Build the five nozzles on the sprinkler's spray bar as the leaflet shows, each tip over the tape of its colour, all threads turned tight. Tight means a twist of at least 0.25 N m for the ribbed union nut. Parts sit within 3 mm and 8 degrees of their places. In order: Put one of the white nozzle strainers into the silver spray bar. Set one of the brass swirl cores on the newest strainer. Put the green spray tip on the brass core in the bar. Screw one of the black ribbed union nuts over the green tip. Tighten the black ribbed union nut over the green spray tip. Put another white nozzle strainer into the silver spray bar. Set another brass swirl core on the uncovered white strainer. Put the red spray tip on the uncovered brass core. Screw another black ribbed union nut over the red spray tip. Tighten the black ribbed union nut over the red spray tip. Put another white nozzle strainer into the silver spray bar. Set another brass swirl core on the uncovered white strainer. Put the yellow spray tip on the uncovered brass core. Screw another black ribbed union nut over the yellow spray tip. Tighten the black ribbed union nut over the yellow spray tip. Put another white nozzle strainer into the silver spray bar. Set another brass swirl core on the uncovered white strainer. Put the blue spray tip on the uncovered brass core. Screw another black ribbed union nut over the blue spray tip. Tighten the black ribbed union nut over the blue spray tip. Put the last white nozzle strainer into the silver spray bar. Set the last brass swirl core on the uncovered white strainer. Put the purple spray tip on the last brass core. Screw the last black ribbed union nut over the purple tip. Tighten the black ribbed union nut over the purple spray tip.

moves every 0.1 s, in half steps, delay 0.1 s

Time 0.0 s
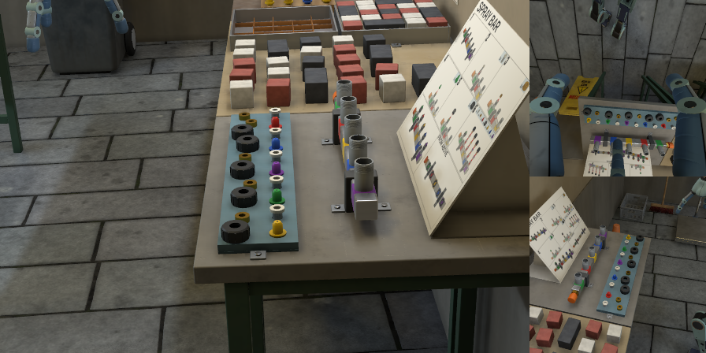C524 R422586577500600499541501591142t500418647i571541647m429541647e343497555

hold
B501501502
B504505507
B508511513
B512517519
B515522526
B518526531
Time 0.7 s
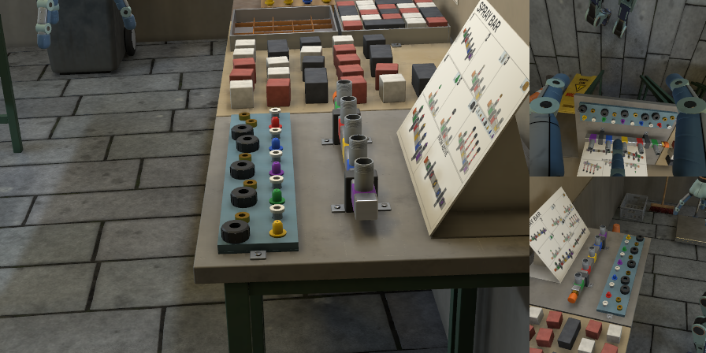C524 R426586583500600500538501592142t500418647i571541647m429541647e347497558

B520530536
B522533539
B524536542
B525537544
B525537545
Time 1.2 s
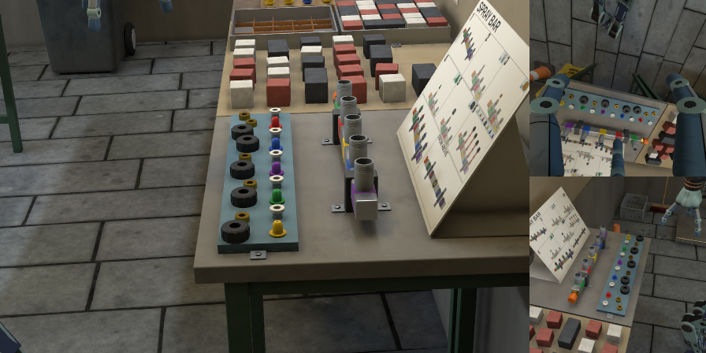C524 R439586606500600499525501597142t500418647i571541647m429541647e364497570

B524536544
B524536542
B523534540
B520530536
B518527532
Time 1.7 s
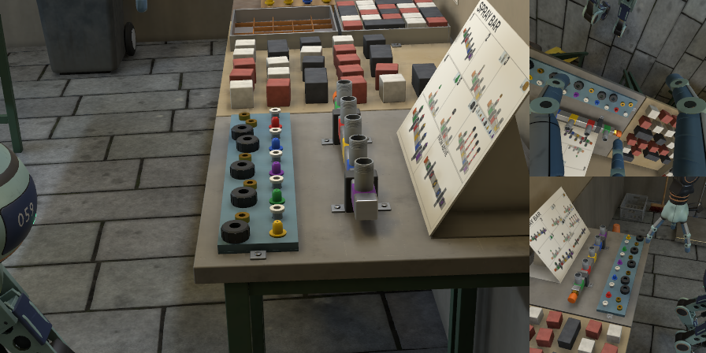C524 R449586635500600499509501600142t500418647i571541647m429541647e381497588

B515522527
B512517521
B509512515
B505507508
hold
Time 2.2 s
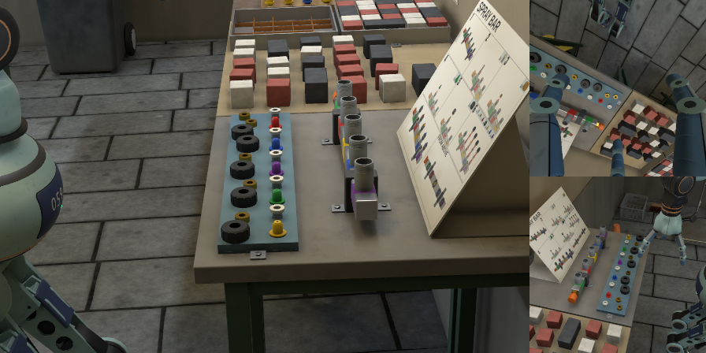C524 R453586653500600499499501600142t500418647i571541647m429541647e390497599

hold
hold
hold
hold
hold
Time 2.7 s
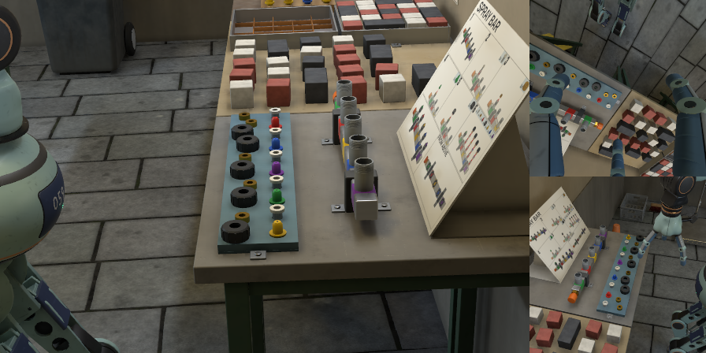C524 R453586653500600499499501600142t500418647i571541647m429541647e390497599

hold
hold
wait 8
R511502484500504500500t500504500i496498500m504498500
R526502468500508500500t500512500i490494500m510494500
R541504447500512500500i490494500m510494500
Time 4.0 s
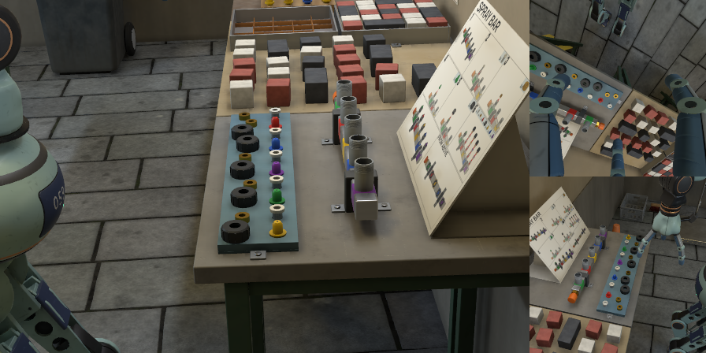C524 R455586651500600499501501600142t500421647i568539647m432539647e390497600

R551506434500518500500t500510499i491495499m509495499
R558508425500524500500t500506500i491495500m509495500
R561508420498526499500t500505500i496498500m504498500
R563508421499528498500t500505500i496498500m504498500
R563508421499530498500t500500501i495497500m505497500
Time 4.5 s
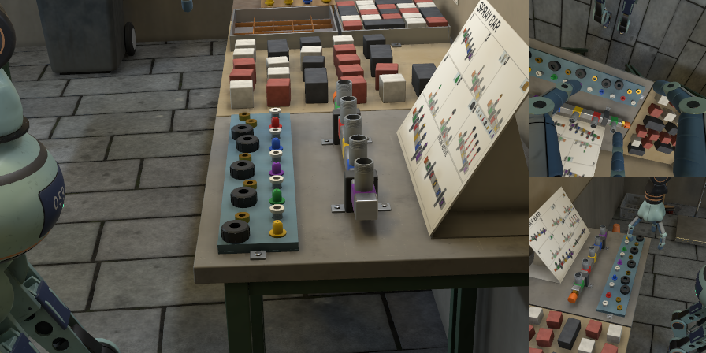C524 R469588632499600500521500598112t500435647i555532647m445532647e393497601

R563508421498528499500t500510501i479488499m521488499
R563508421498528499500t500502500i499499500m501499500
R560508424499524498500t500504499i498499500m502499500
R555506429499520498500t500498499i509505500m491505500
R541504445498514499500
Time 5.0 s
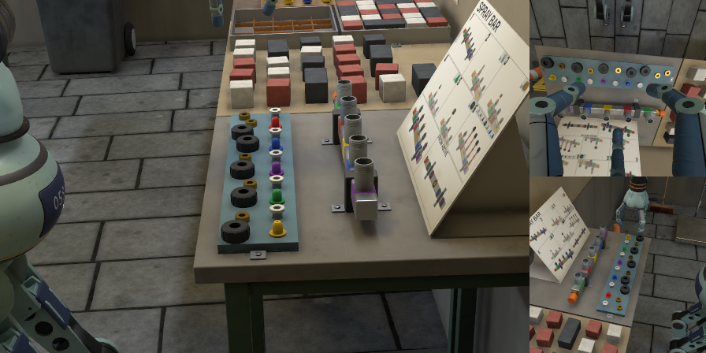C524 R486590611500600500545500590096t500441647i547527647m453527647e403500602

R529504465500510500500
R516502482
hold
hold
hold
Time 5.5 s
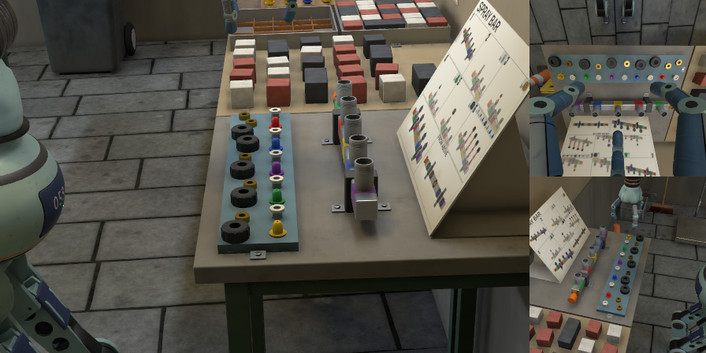C524 R491591604500600501550500587104t500440647i552530647m448530647e409501601

hold
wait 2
R501510517t500515500i490494500m510494500
R505522539
R508534563i490494500m510494500
R510544580i490494495m510494495
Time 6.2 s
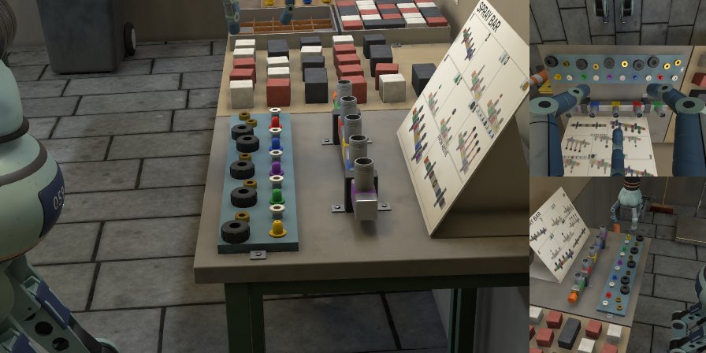C524 R492593608500600500550500587086t500451647i545526647m455526647e410502602

R511550589t500506496i490494492m510494492
R513550591t500510491i489494488m511494488
R512552593501500498500t500512488i490494490m510494490
R510550593t500511490i496498494m504498494
R510552593i497498497m503498497
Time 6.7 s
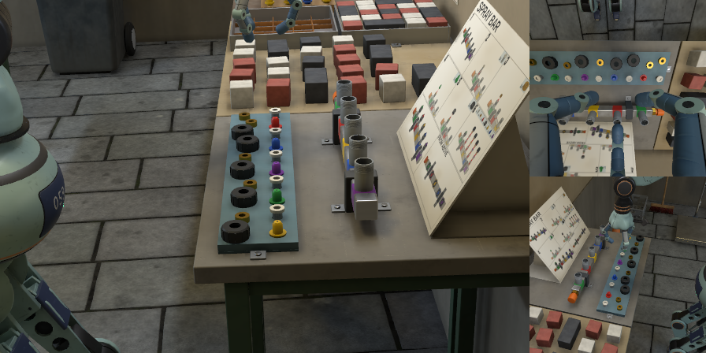C524 R495606631500600499550500587052t500464638i529516635m471516635e419506609

R511554589t500503501i498499499m502499499
R512562587t500505501i487493493m513493493
R511566583t500498500i499500500m501500500
R509576574t500501497i495497498m505497498
R508582563t500498498i505503503m495503503
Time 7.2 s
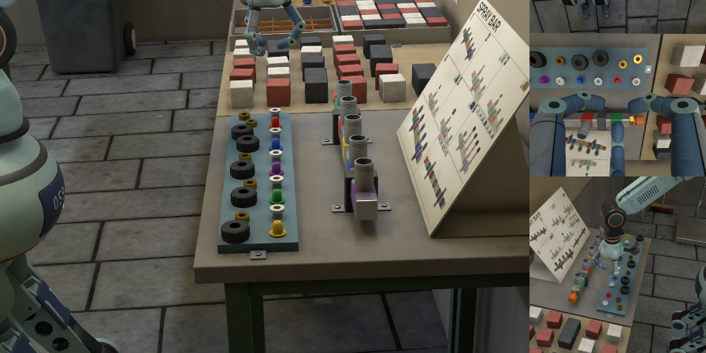C524 R498622655500600499550501587033t500473634i520512630m480512630e431515621

R505590545t500500499i504502502m496502502
R503590526
R501572511
R501550502
R500524500
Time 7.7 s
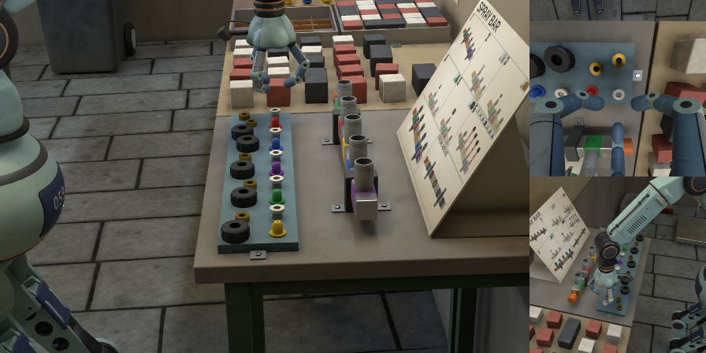C524 R499645666500600500550500587041t500471633i525514633m475514633e441527631

hold
hold
hold
hold
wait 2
R502516501t500504499i497498499m503498499
